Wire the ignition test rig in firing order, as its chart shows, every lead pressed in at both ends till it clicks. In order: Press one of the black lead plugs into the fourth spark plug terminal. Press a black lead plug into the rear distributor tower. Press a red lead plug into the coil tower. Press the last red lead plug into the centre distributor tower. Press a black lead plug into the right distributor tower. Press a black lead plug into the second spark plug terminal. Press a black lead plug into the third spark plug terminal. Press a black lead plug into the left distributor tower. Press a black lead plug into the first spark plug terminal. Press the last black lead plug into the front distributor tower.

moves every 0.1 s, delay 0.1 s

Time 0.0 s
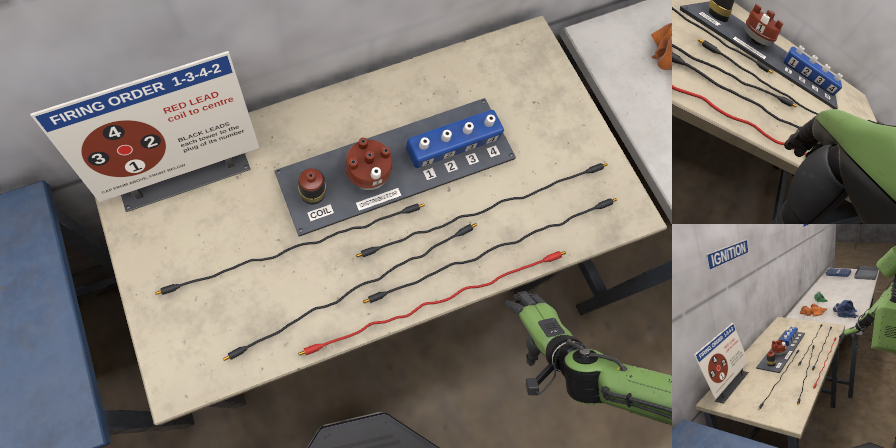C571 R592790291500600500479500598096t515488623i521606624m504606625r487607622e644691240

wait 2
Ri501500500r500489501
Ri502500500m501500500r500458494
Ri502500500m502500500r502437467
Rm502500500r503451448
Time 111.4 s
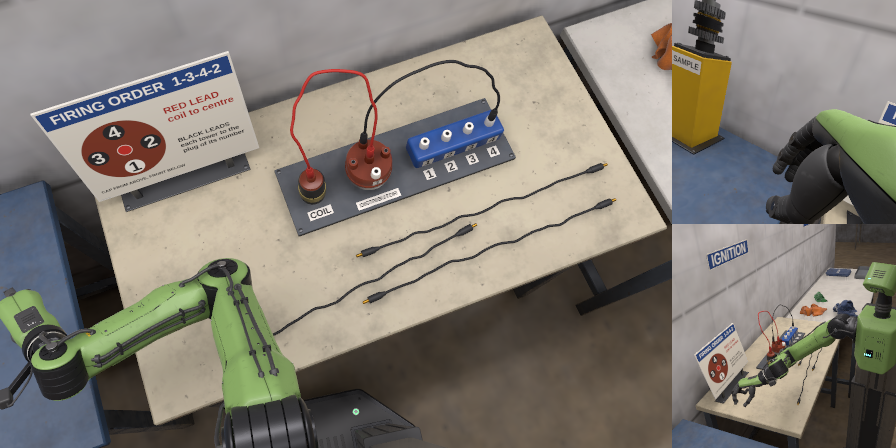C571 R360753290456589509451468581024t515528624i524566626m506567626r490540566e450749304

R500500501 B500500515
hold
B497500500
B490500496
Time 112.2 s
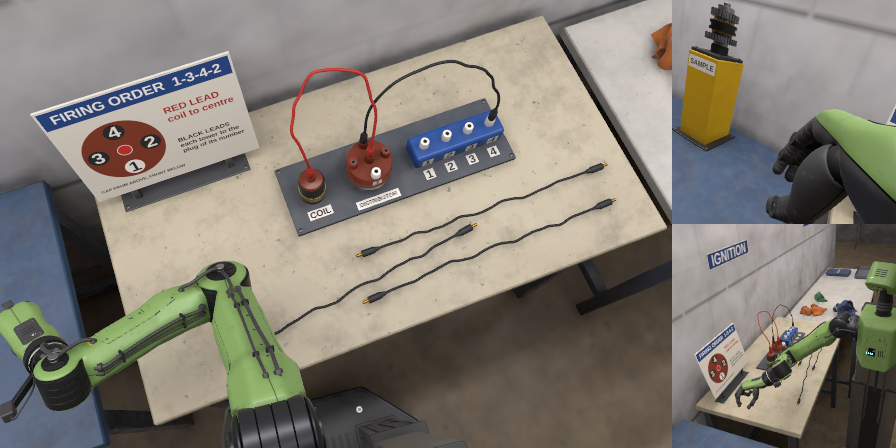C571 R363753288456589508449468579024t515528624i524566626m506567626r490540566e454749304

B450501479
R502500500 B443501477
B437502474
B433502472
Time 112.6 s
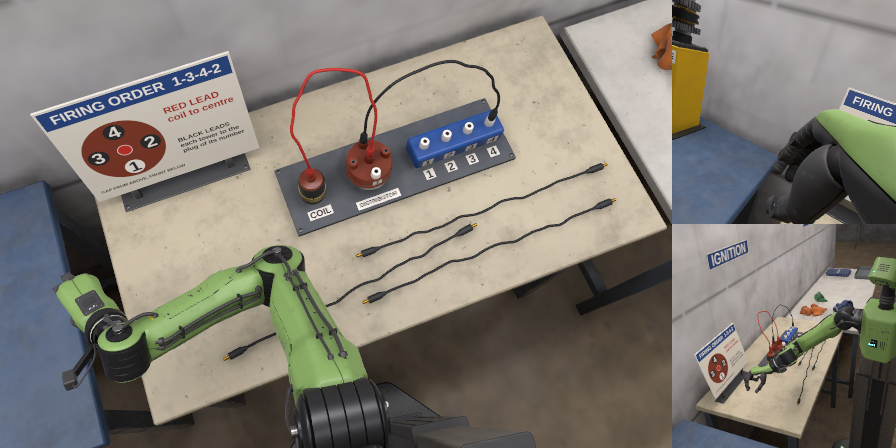C571 R388753300456589510453468582024t515528624i524566626m506567626r490540566e479749311

B429502471
R501499500 B427502470
B425502469
B424502469
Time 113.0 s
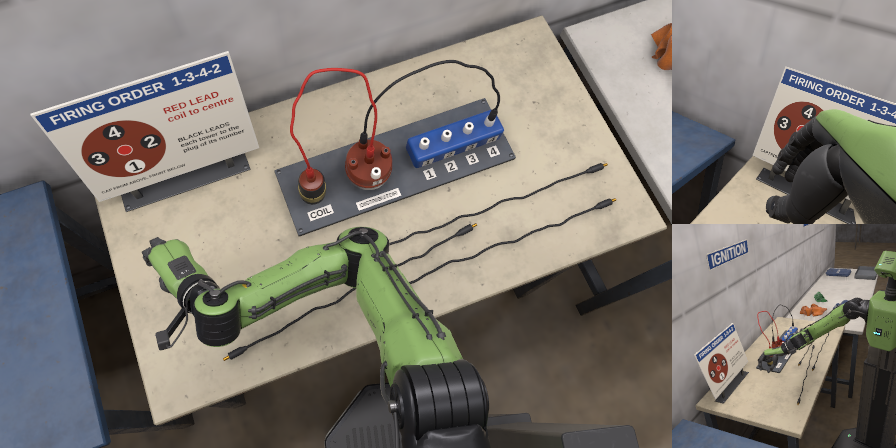C571 R425753316457589514461467586024t515528624i524566626m506567626r490540566e516749319

B425502469
B427502469
B429502470
B433502472
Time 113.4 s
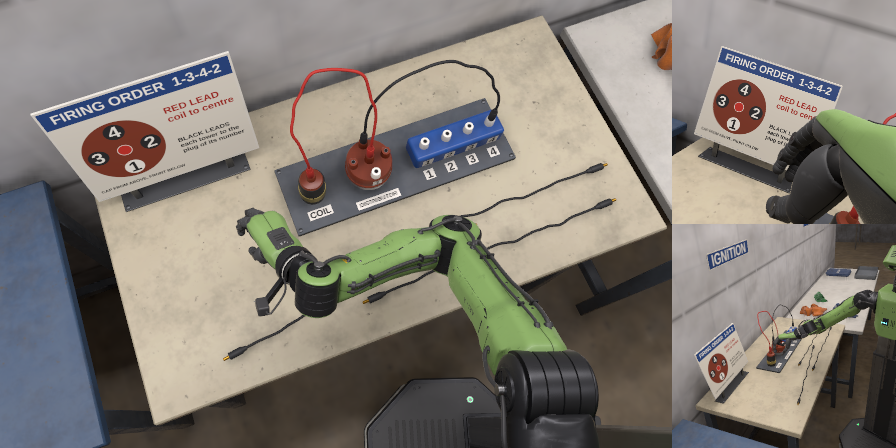C571 R465753329458589518469467589024t515528624i524566626m506567626r490540566e556749324

B438502474
B444502477
B449501480
B457501484
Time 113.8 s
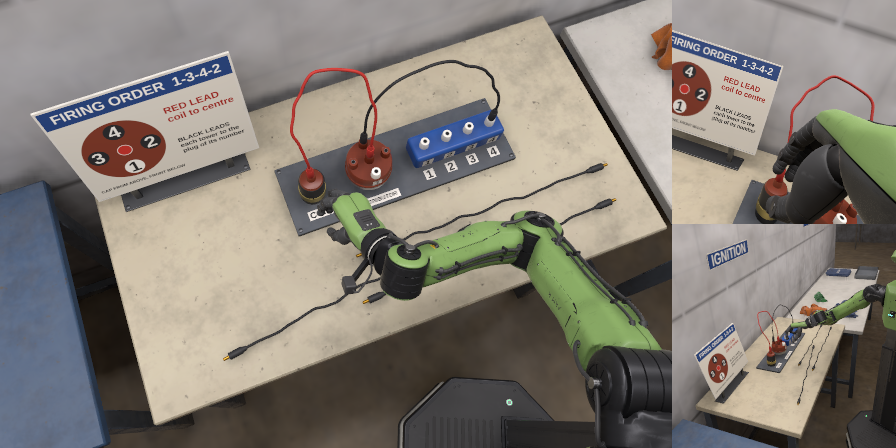C571 R500753338460589521476467591024t515528624i524566626m506567626r490540566e590749326

R498500499 B465501486
B473501488
B481501494
B490500497
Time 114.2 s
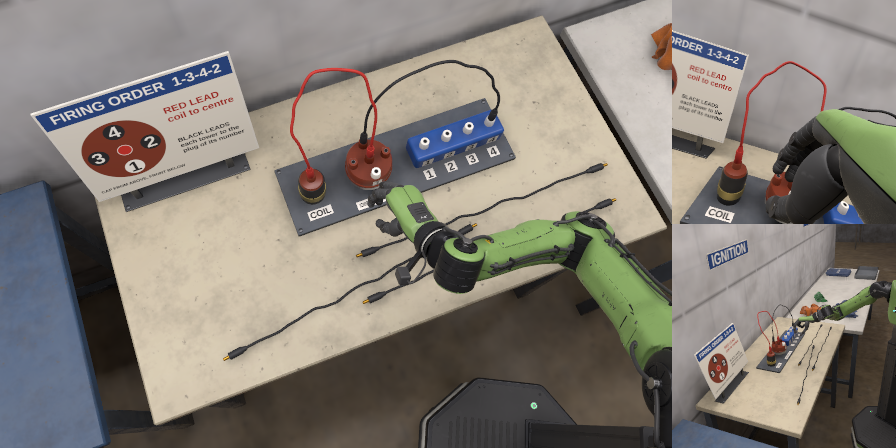C571 R521753341461589523480467592024t515528624i524566626m506567626r490540566e610749325

hold
hold
hold
hold
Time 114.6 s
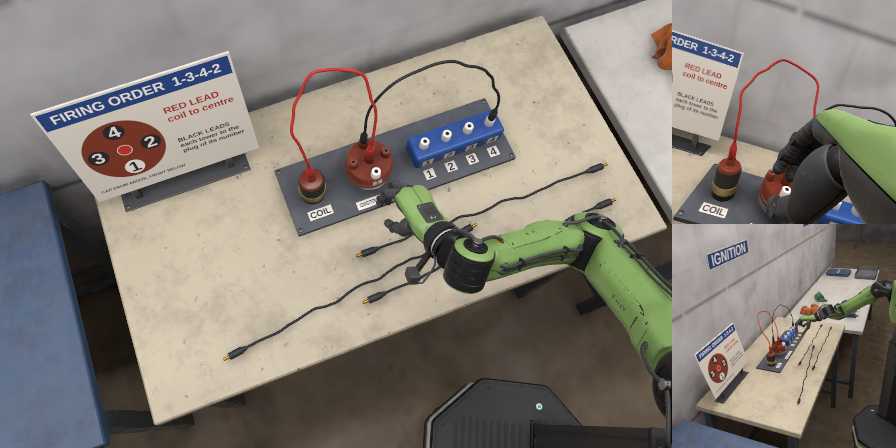C571 R523753341461589523480467592024t515528624i524566626m506567626r490540566e613749325

hold
hold
hold
R499502500500500499500
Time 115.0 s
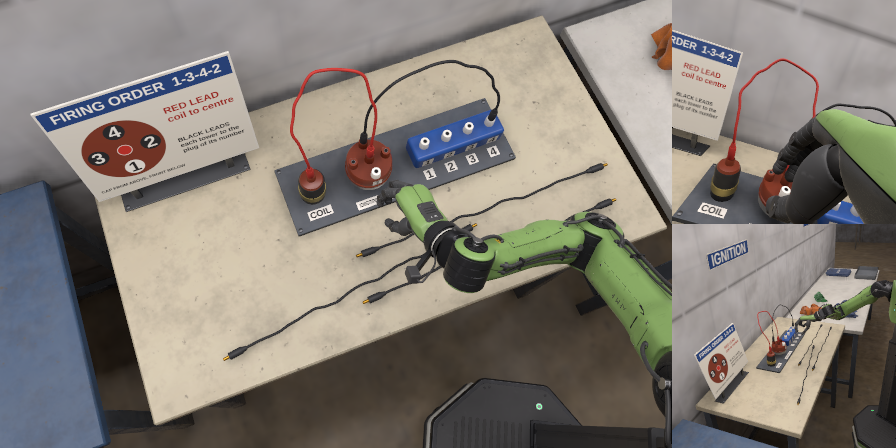C571 R524753342461589523480467592024t515528624i524566626m506567626r490540566e613749325

R500509500499499496500
R501518500499498493500
R502526500498498490500
R502531500498498487500
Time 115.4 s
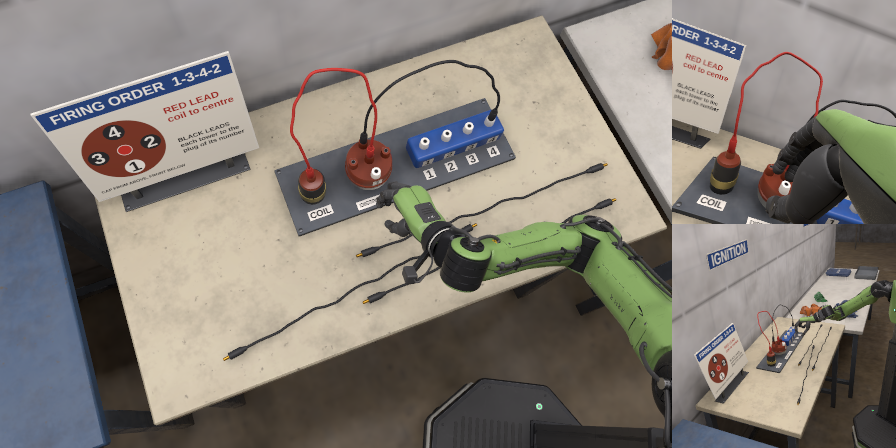C571 R524757342465591522477469592024t515528624i524566626m506567626r490540566e613751324

R502537500497497485500
R501542500496497484500
R502545500494497484500
R502546501494498484500
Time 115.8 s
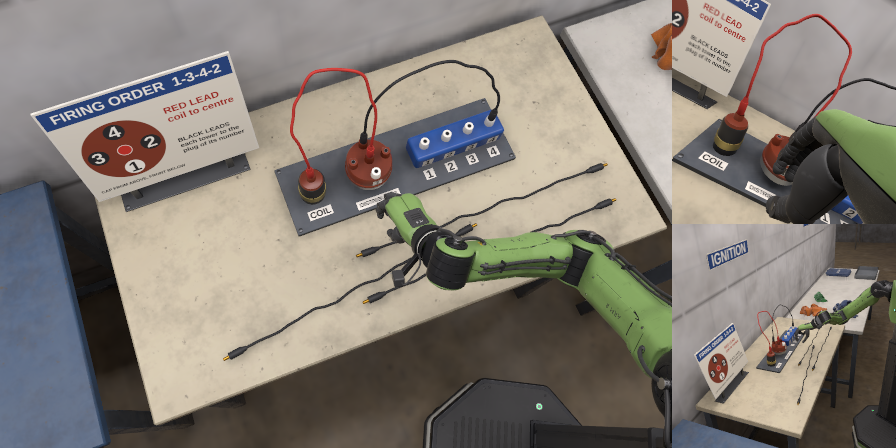C571 R525772342484597516468479593024t515528624i524566626m506567626r490540566e611756318

R502543501494498486500
R501539500494500489500
R500532500495501493500
R500525500496501496500
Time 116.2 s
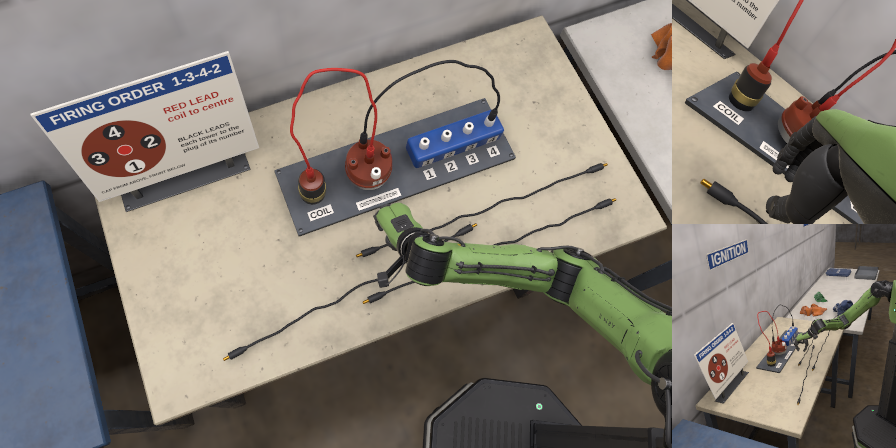C571 R527790342503600507464495593024t515528624i524566626m506567626r490540566e607761312

R501514500498501498500
hold
hold
hold
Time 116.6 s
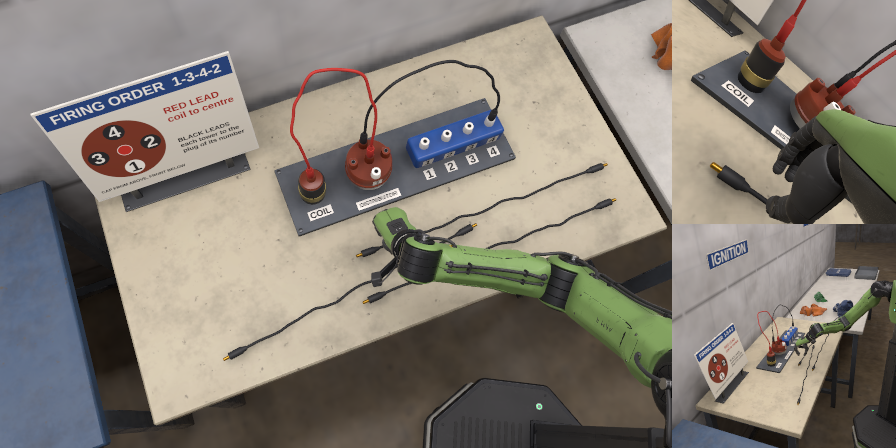C571 R527796342507600503465500594024t515528624i524566626m506567626r490540566e605763310

hold
R492502498499500502500
R484506495497501505500
R480511493496501507500
R481516493496501507500
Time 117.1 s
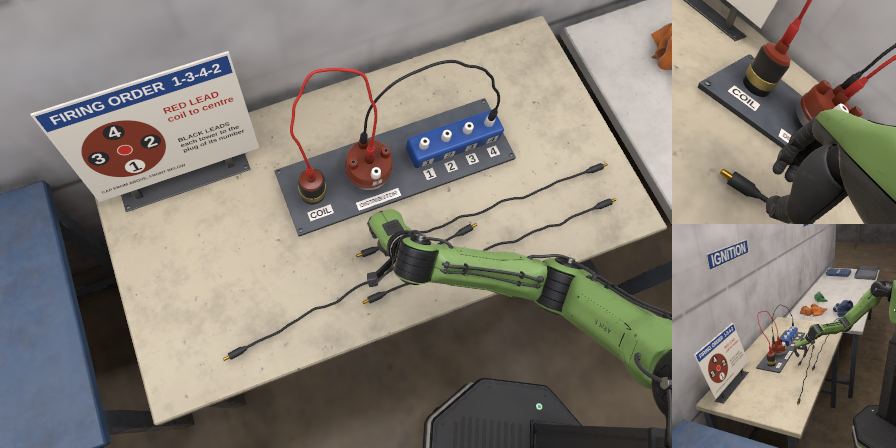C571 R523798340503600500466501594024t515528624i524566626m506567626r490540566e604763308

R487519495497500506500
R493520497498500504500
R499518499499500503500
R501514499499500502500
